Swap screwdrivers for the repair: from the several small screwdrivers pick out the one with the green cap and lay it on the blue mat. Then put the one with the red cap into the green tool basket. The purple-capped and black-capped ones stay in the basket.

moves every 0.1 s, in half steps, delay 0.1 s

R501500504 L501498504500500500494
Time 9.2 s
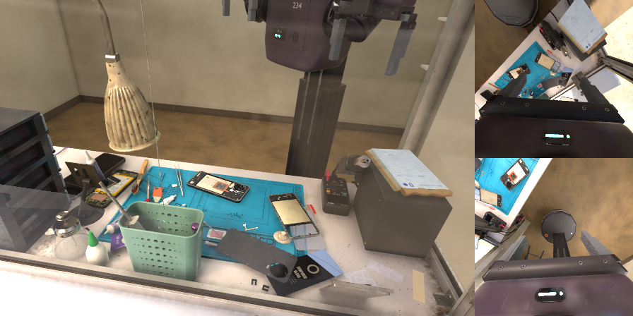C531 R502524478500600500441500581110e490458553 L559533388500600500559500419110e548464463

R498500507 L489506497496500501500e502498500
R495498514 L467516485493500504484e505494503
R489498523 L444526473489500507500e498502500
R482500533 L425538463486500510479e482518492
R477500541e489496540 L415544457482500511500e470528489
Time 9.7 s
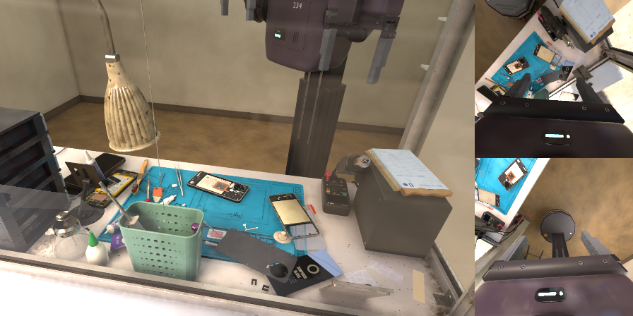C531 R500524481500600500441500581110e489458556 L550537383496600494559498419087e549463463

R475498548e496490549 L410546455482502511489e468532487
R475498550e498490550 L410546455482502511500e469534485
R475498550e502492551 L410546455481500513490e469536485
R477500547e506492548 L412544454481500513500
R478500543e511492543 L412544452480500511488e463554483
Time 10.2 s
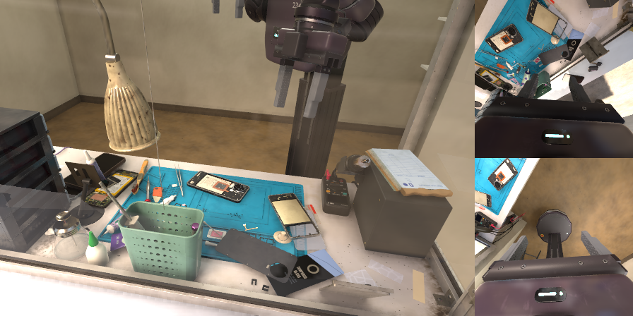C531 R494524492500600500441500581110e487456569 L528549371487597480559491420062e541472460

R484498533e508494531 L410546453480502511500
R489498523e502498518 L410548455480504511490
R495500514 L417544457480510509500e471558483
R500500506 L427538465481520505500e467570485
L445530477481528499500e473562490
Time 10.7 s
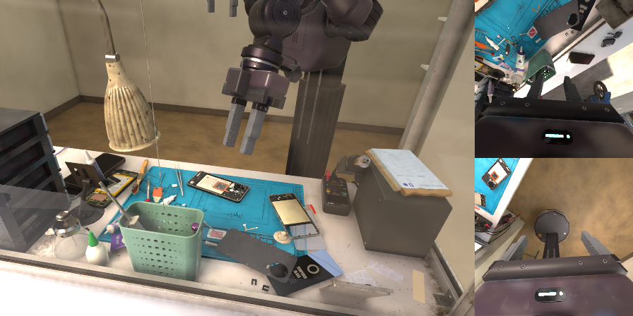C531 R489524500500600500441500581110e488455578 L501564356476590463555481419040e532485456

L467520490484532494494
L481512497485534491500
L485510500485534491500e487534497
L485512498485532491500e481556497
L483514498487532489495e479576497
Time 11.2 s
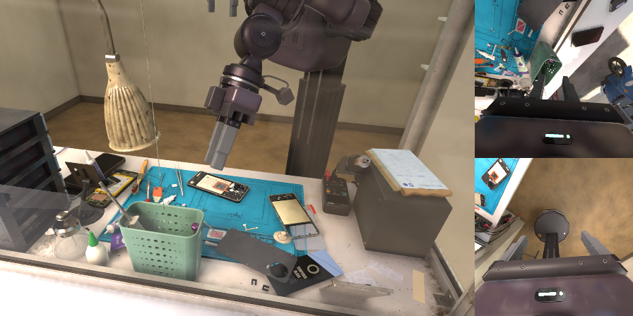C531 R490524500500600500441500581110e489455578 L493569353470586459527466410034e527497455

L484514500487534489500e482586492
L484512500487534491500e489586488
L484510500487534491500e497590486
R503498503 L485510500487532491494e503584487
L485512500487532491500e514576480
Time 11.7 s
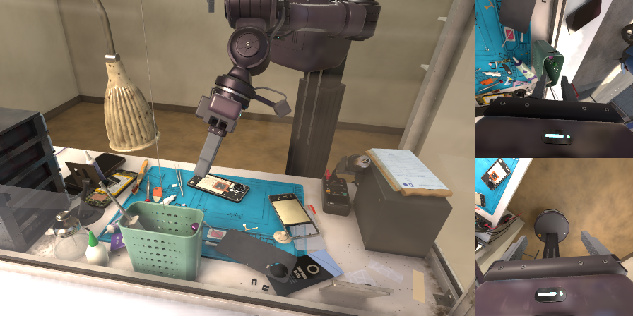C531 R489524500500600500441500581110e489455578 L488573352465584459493454411023e523519454

L485512500487534491500e517570479
L485512500487534489500e520566481
L487508499485532489500e522558482
L489508499485532489500e523552484
L491506498484532487500e523546486
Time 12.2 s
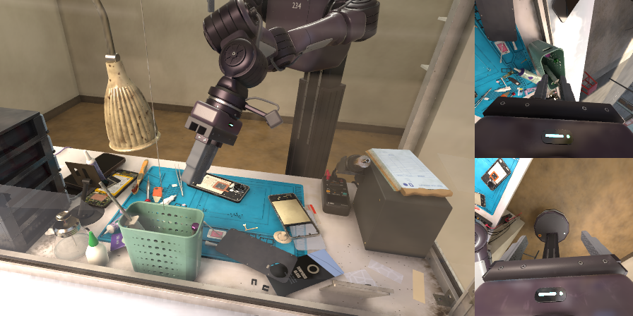C531 R489524500500600500441500581110e489455578 L483576352462583460461447425023e527539450

L498504499484530487500e525544485
L500504498484530487500
L500504498484530485500
L500502498482530486500
L500502498482530486500
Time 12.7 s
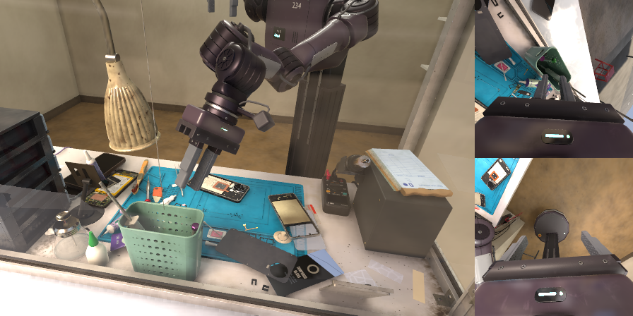C531 R489524500500600500441500581110e489455578 L482578351462583459434445449023e533550447

L499502496484528485500
L499502496484528485500
L500502498482530486500
L500504498482530486500
L500502498482528486500
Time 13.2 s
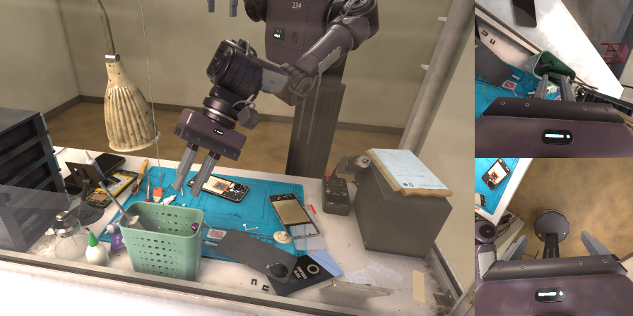C531 R489524500500600500441500581110e489455578 L482580349462582457416450479023e540559446

L498502499484528485500
L499502496484530485500
L500504498482530486500
L500504498482530486500
L498504499484530485500
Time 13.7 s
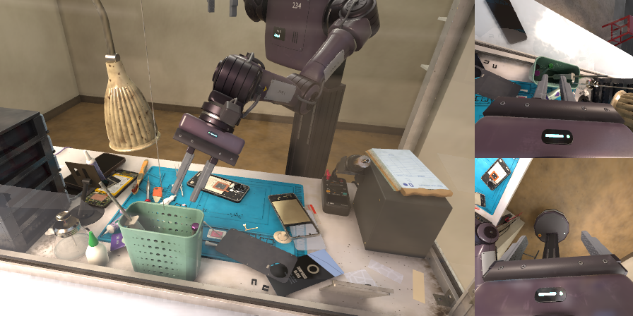C531 R489524500500600500441500581110e489455578 L481582348462580454408462511023e546565445

L497504497484528485500
L499506496484528485500
L497508497484530485500
L497510497482530486500
L496512499482530486500
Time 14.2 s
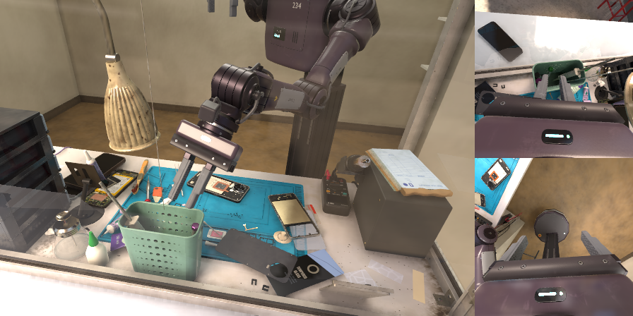C531 R489524500500600500441500581110e489455578 L480584346461579453410479539023e551568442

L495512497484528487500
L495512497486526487500
L498510499487522489500
L500506500490516492500
L500500502495510497500
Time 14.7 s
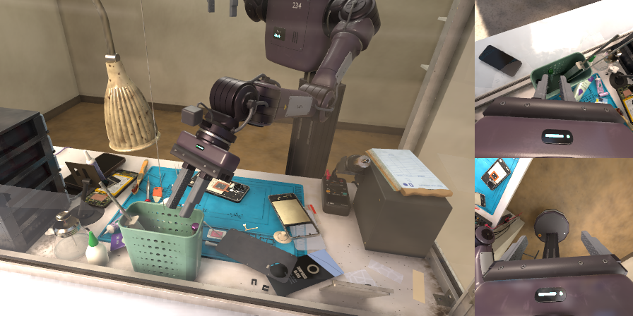C531 R489524500500600500441500581110e489455578 L478588345459578452422497563023e556570439

hold
L501498504500500500500
L500498502
hold
hold
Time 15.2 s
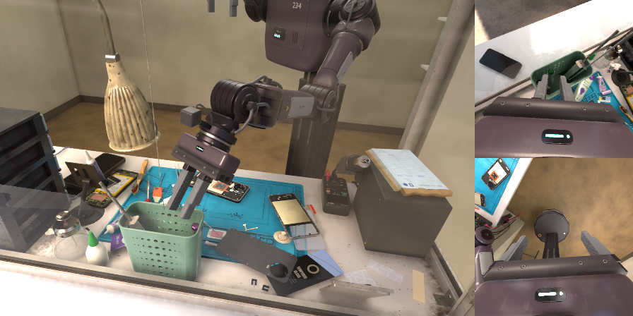C531 R489524500500600500441500581110e489455578 L478588345458577452425500566023e557570439

hold
L501496504
R501498506 L501494506
R502498508
hold
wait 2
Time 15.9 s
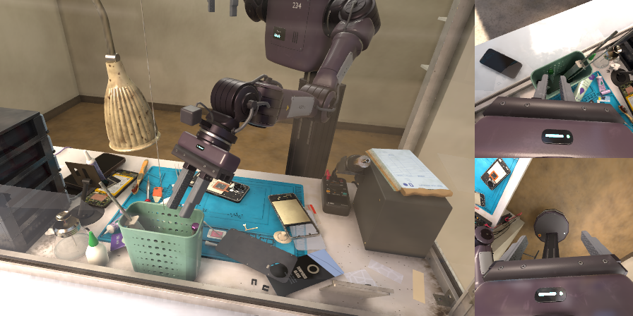C531 R490524500500600500441500581110e489455578 L479588345458577452425500566023e557570439

L498500500497494503500e508498492
L496504499493486504500
L495510495489478507500e522504488
L492514494488472509500e525500483
L492516492486470510500e518496483
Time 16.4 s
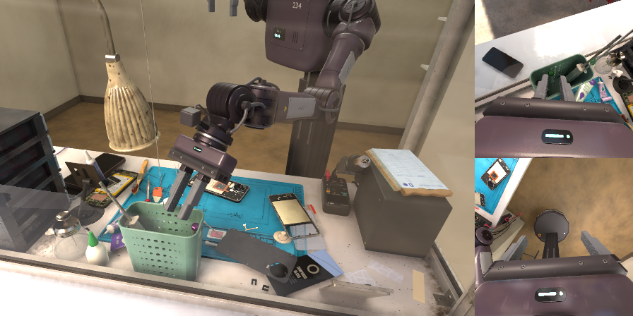C531 R490524500500600500441500581110e489455578 L477589344461574445418500558023e561571438

L492516492486470510500e509490485
L494516493490470509500
L497514495495472505500
L498516499502476500500
L500518500509478496500
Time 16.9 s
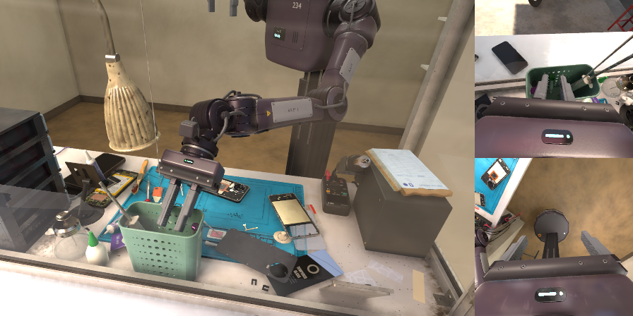C531 R490524500500600500441500581110e489455578 L475595341474565429405498533023e562568435

L502516500513482495500
L502514500511484495500
L502514493507490496500
L502514491503496497500
L501508496502498500500
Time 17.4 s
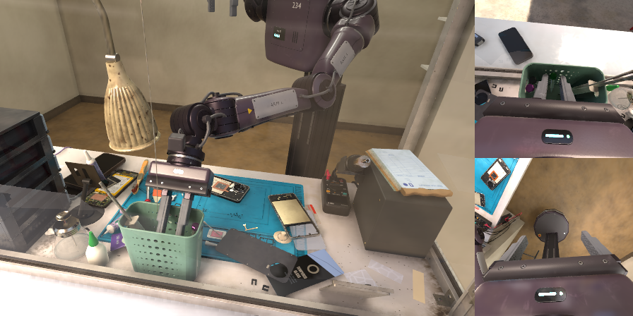C531 R489524500500600500441500581110e489455578 L475600340488572432401500517023e553560434

hold
hold
L503496505500500500477
hold
hold
